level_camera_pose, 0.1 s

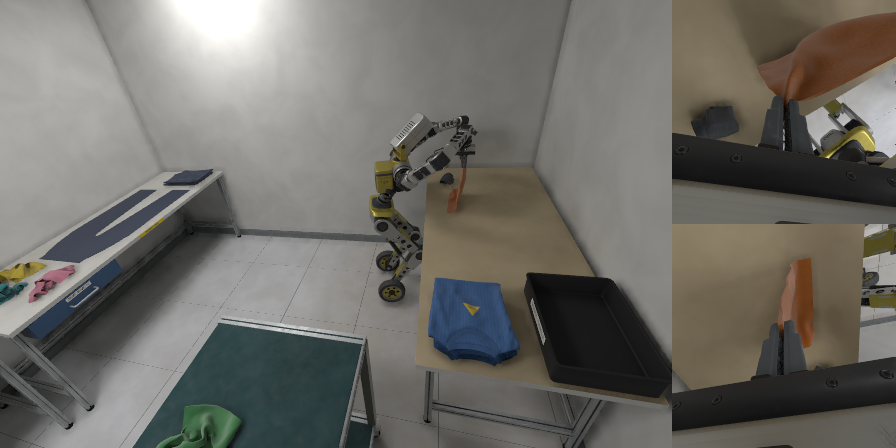R 657 804 1750, 2 100 -1, -96 2 27, 3. L 712 821 1963, -5 97 -26, -82 -19 -55, 4. Base. Camera 1913, -7 54 84, 99 13 0
R664701687502600499404502527003 L678705741495597474418481445004 B500500500

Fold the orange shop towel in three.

R669705686502600499404503526000 L682709740496597474418482446002
